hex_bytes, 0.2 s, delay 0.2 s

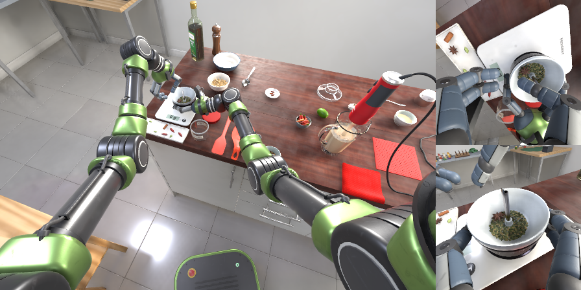R -147 637 666, -71 35 61, 65 0 76, 99, tips 0 -58 145, 12 58 147, -12 58 147. L -208 588 647, -1 100 0, 75 1 67, 26, tips 0 22 129, 12 -21 131, -12 -21 131. Base. Head -9 56. Camera 696, 0 83 55, 100 0 0

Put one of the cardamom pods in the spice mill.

80080080080080080055180080080080080080080080080077668A8D98687F27ADCA8800800800800800800800800800800800800800800
